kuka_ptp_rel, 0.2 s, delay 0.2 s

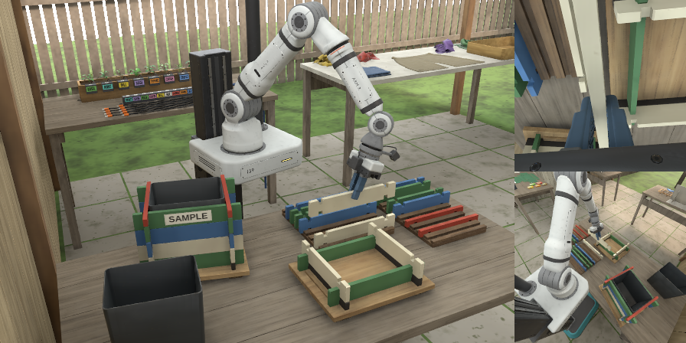R joints -19 37 107 -24 50 -43, 536 92 199, -7 -35 -93, 98 -18 -1, 11. Torso joints 597. Base. Camera 1488 -856 880, -77 49 -41, 55 83 -3

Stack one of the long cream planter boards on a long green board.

PTP_REL {A1 1.02, A2 1.30, A3 -3.19, A4 0.24, A5 1.47, A6 -1.70}
GRIP(0.4)
